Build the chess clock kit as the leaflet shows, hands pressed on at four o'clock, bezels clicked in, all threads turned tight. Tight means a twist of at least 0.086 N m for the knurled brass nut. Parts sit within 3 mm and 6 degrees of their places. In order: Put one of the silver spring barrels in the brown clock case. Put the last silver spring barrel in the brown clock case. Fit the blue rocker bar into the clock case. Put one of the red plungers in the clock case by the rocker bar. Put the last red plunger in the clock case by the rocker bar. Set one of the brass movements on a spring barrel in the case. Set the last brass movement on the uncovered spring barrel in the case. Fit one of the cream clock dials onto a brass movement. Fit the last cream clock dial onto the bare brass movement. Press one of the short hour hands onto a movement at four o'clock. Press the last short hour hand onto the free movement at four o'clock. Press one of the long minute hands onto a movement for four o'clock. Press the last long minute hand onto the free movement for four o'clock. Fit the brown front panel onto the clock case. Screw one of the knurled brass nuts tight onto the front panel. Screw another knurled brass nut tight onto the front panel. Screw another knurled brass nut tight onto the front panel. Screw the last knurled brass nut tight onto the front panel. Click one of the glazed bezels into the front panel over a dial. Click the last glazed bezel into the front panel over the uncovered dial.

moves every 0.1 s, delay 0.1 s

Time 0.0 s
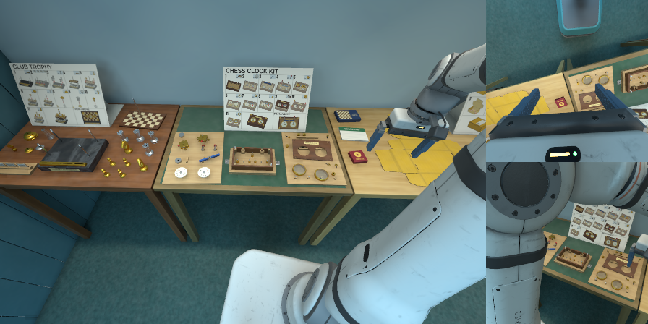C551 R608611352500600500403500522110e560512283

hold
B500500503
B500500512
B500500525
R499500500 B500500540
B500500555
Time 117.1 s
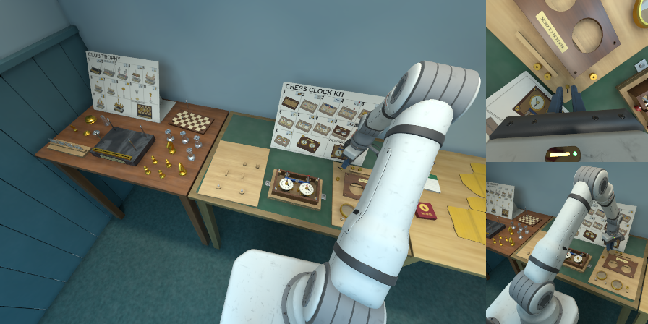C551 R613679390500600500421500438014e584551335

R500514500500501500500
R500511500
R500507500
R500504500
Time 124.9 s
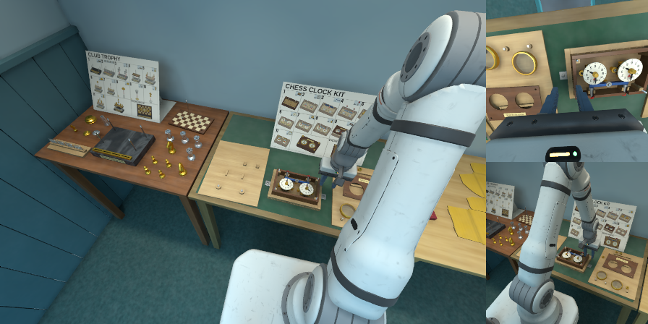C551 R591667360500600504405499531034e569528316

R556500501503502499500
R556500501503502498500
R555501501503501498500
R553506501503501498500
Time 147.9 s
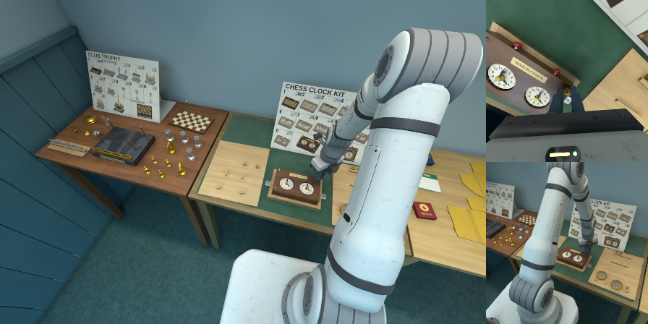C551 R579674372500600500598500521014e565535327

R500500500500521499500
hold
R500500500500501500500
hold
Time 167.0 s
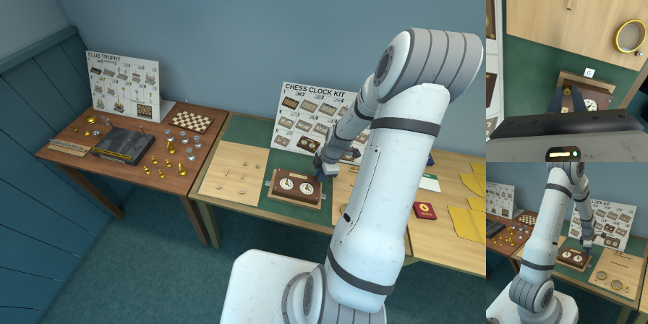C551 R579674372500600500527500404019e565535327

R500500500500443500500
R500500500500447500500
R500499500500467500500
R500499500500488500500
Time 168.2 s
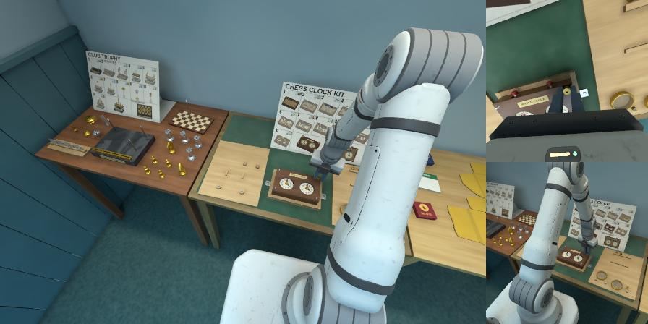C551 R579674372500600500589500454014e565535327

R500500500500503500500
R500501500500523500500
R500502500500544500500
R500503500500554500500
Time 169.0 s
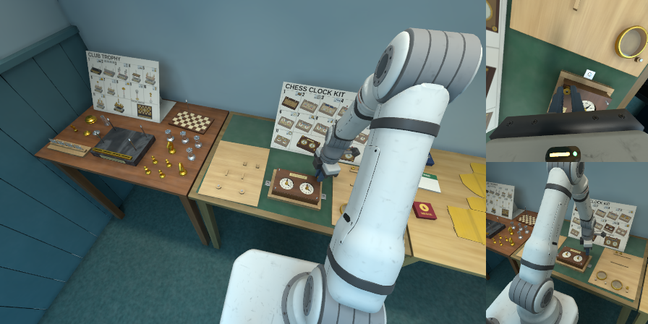C551 R579674372501600500493500400014e565535327

R500503500500556500500
R500503500500556500500
R500503500500557500500
R500502500500557500500
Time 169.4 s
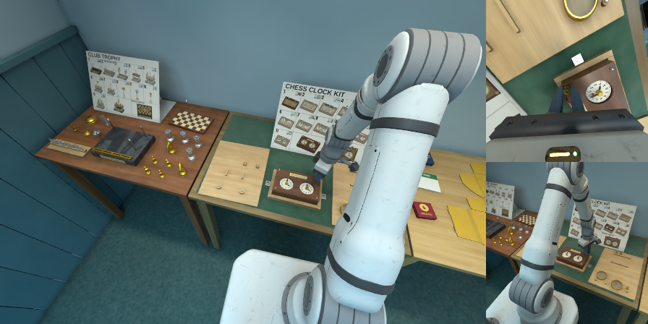C551 R579674372500600499422500438014e565535327

R500502500500557500500
R500502500500557500500
R500502499500557500500
R500502499500557500500
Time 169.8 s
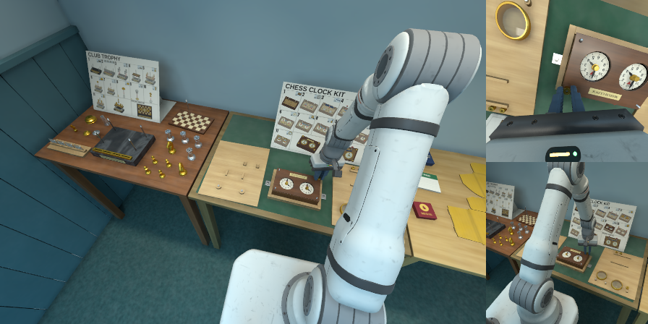C551 R579674372500600499403500526014e565535327

R500501499500557500500
R500501499500558500500
R500501500500554500500
R500501500500533499500
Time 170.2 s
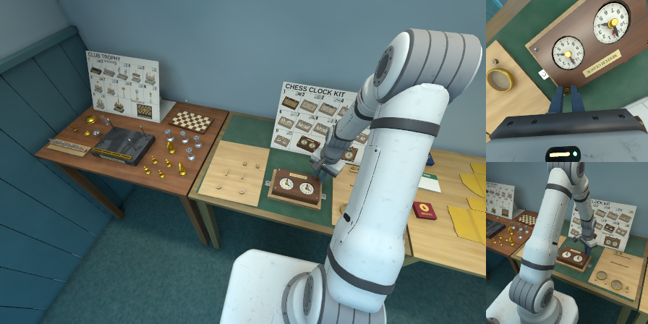C551 R579674372500600499450501586014e565535327

R500501500500512499500
R499501500500503500500
hold
hold
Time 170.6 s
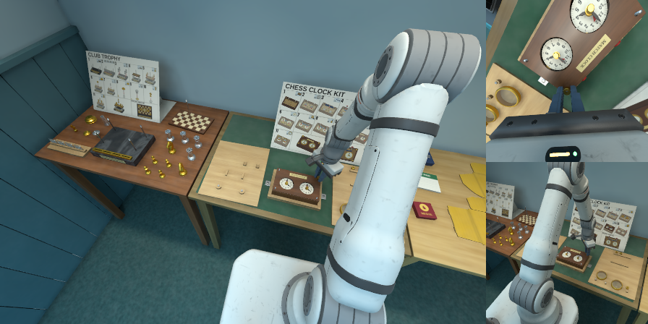C551 R579674372500600499454501589014e565535327

R499501500500500500510
R499501500500500500506
hold
hold
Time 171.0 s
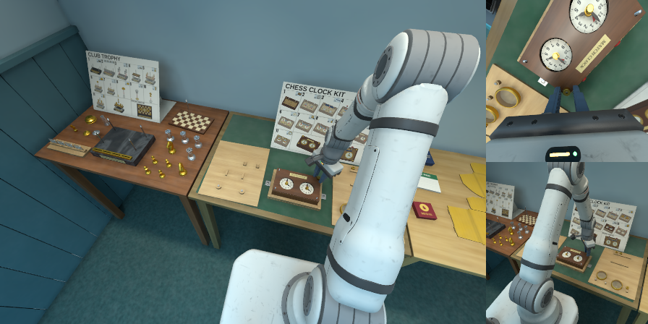C551 R579675372500600499454501589020e565535327

hold
hold
R501498499
R503489497
R508481493500498500500
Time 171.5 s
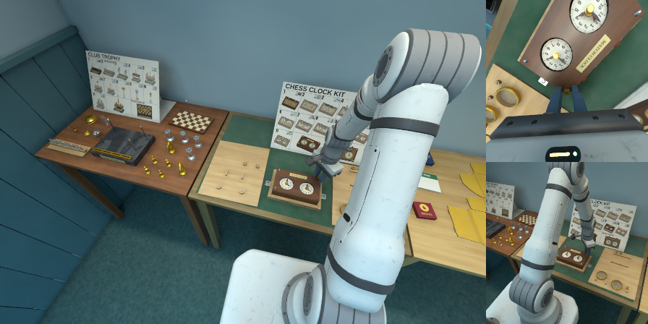C551 R580672371500600499454501589020e565534326

R522482483500492500500
R536489473500486500500
R542496468500482500500
R543499466500479500500
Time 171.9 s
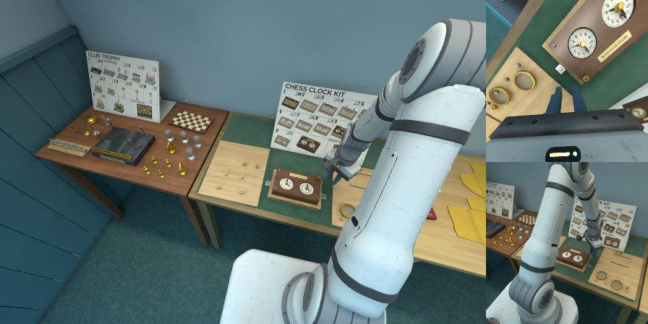C551 R592668361500600500439500579020e571529317

R543499466500478500500
R543500466499478500500
R543500467499479500500
R543500467500479499500
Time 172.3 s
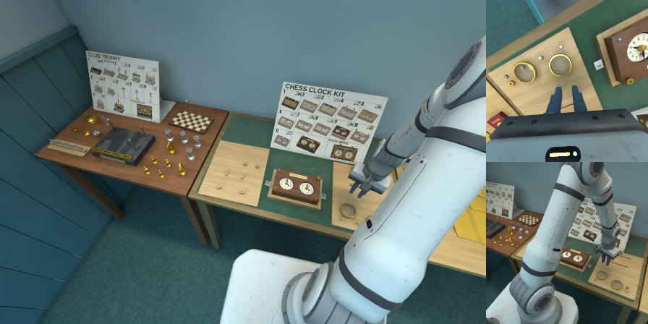C551 R611667347499600500417500555020e582529309

R543500466500478499500
R543501466499478500500
R542507468499479500500
R538514471500480499500
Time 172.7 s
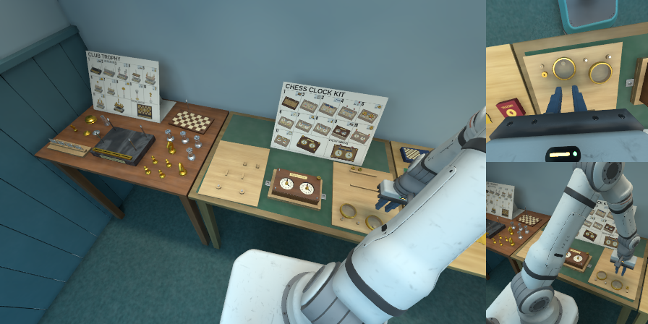C551 R631670331499600500403499523020e593530302

R526521480500487499500
R514524490
R506517497499498500500
hold
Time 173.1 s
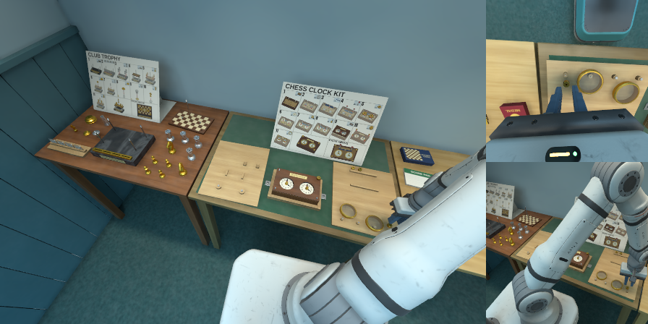C551 R636677326499600500401499514020e601536301

R500500500500500499500
hold
hold
R500508500
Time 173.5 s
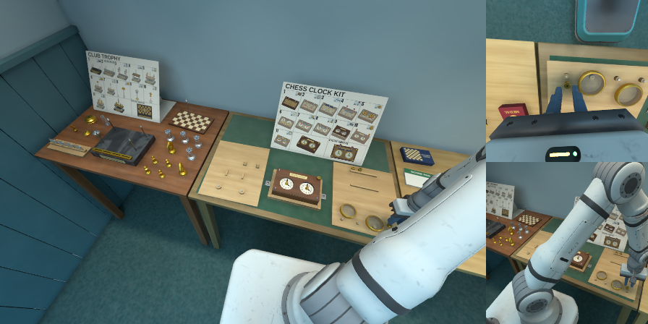C551 R637677326500600500401500514020e601536302

R499516499
R499517500
R500513500
R500507500
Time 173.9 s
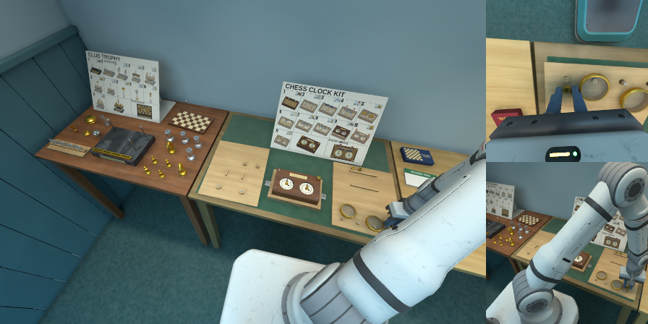C551 R636684326500600499401500514020e605540304

hold
R500500500
hold
R500500500500500500490
hold
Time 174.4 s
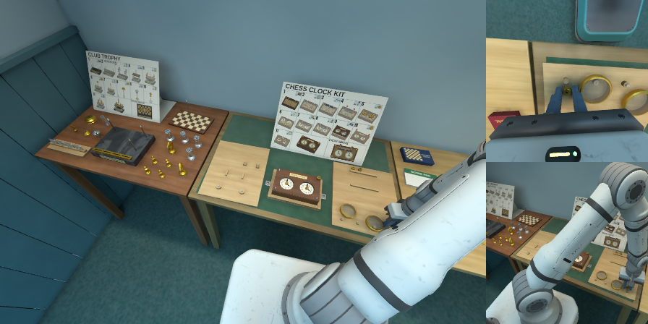C551 R636684326500600500401500514020e605541304

hold
hold
R500497500
R500488500501500500495
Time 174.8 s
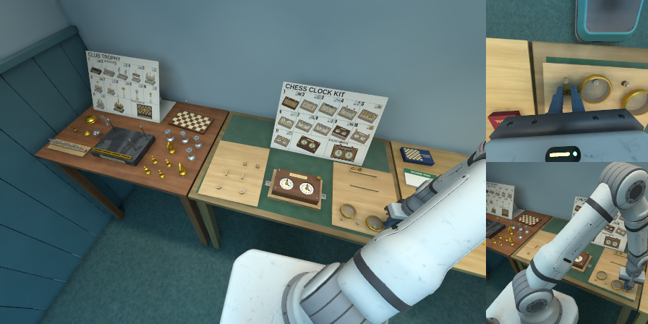C551 R636684326500600500401500514014e605540304

R498476500
R490467503500495500500
R481463506499489501500
R474472509499476501500
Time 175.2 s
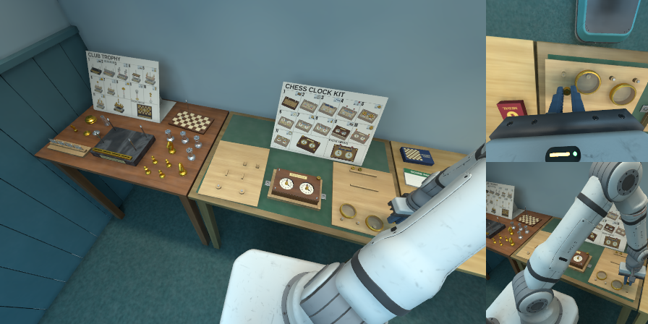C551 R632671328500600500400500506014e596531300

R470484510500463500500
R469494511500457500500
R468498512500456500500
R467500512500456500500
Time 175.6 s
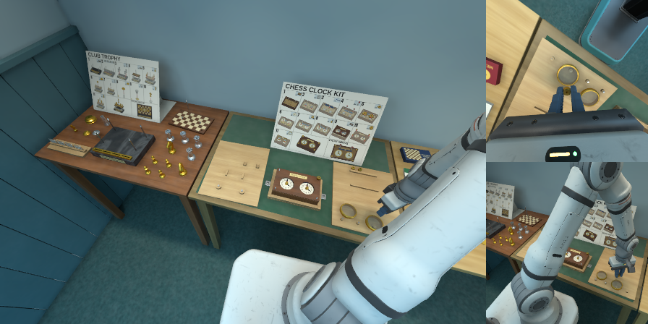C551 R617667333501600500419500442014e587527302

R467500512500457500500
R467499511500457500500
R467499511500456501500
R468500512500456501500
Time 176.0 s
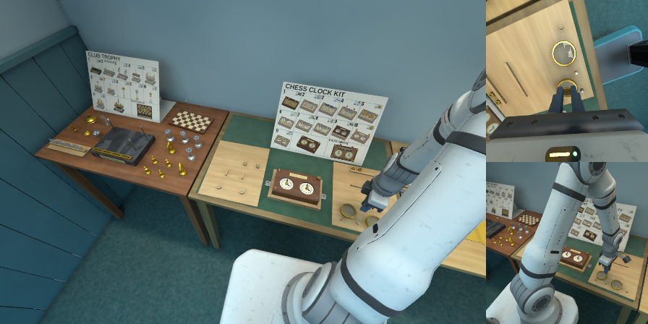C551 R603667338500600500471500404014e579525305

R468500512500456500500
R468500512501456500500
R467500511501457500500
R467500511500457500500
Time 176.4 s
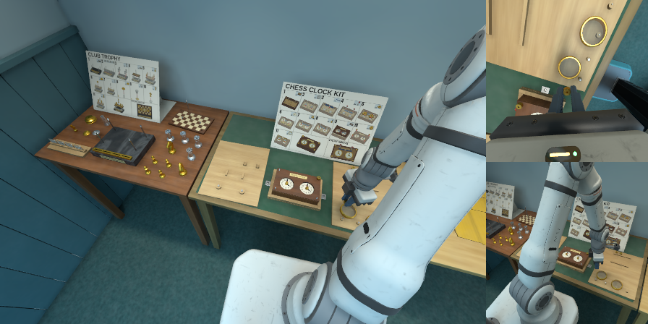C551 R591667343501600501528500404014e571524308

R467500512500456500500
R468502511500456500500
R470504510500459500500
R475509509500471500500
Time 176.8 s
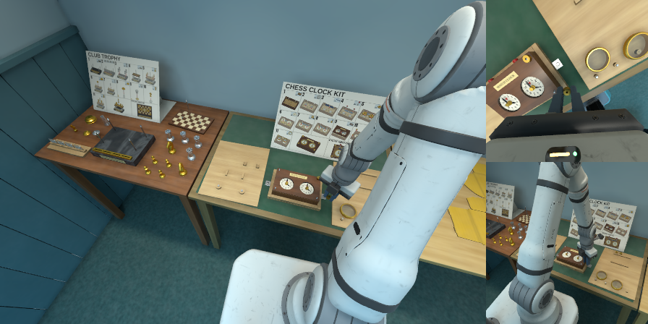C551 R576668348501600501583500445014e564524312

R482511507500484501500
R491508504500493501500
R497503500
hold
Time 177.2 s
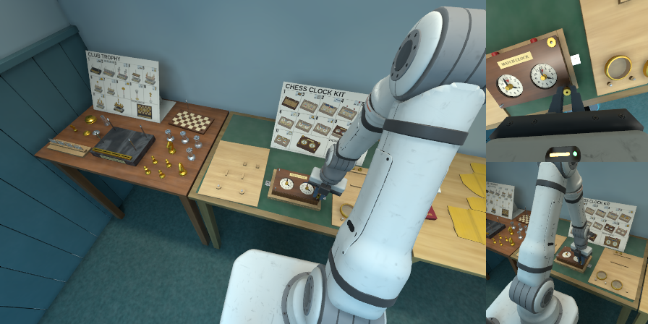C551 R572671350500600501588500453014e562526316

R500499500
hold
hold
R500502500499500500500
R500504500
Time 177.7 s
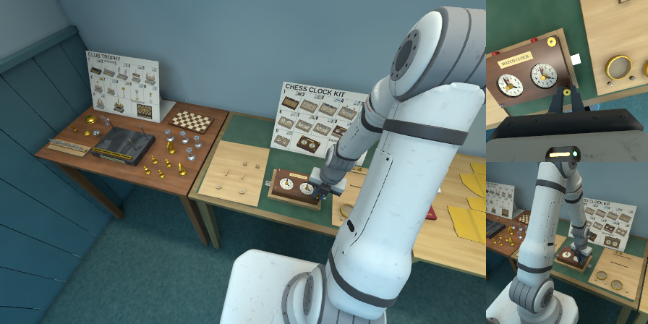C551 R572671350500600500588500453014e562526316

R500506501
R500506500500503500500
R500504500500523500500
R500502500500544500500
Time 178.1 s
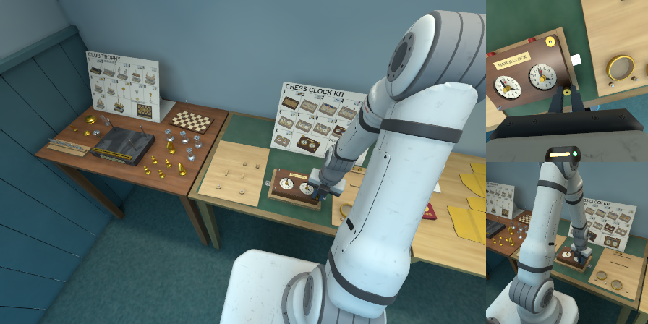C551 R572674350500600500581500441014e563528318

R500501500500554500500
R500501500500557500500
R500501500500557500500
R500501500500557500500
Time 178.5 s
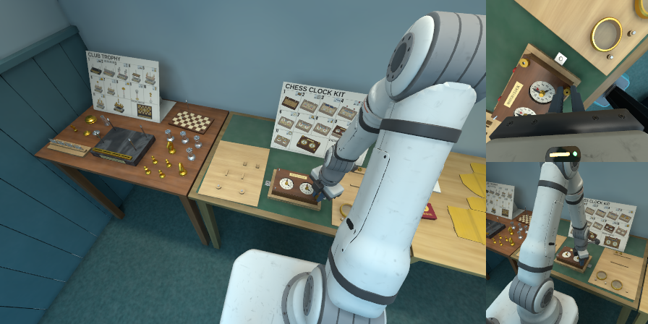C551 R572674350500600500522500403014e563528318

R500501500500557500500
R500501500500557500500
R500501500500557500500
R500501500500557500500
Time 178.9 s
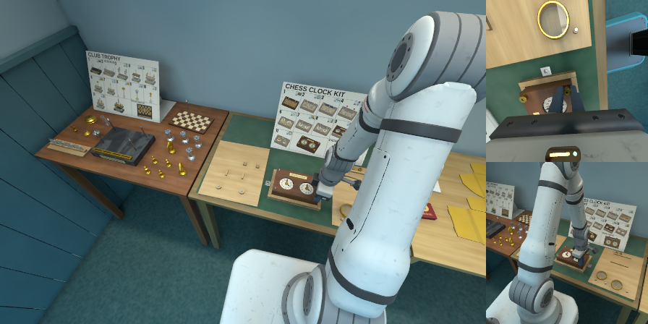C551 R572674350500600500434500425014e563528318

R500501501500557499500
R500501501500557499500
R500501501500557500500
R500501501501557500500
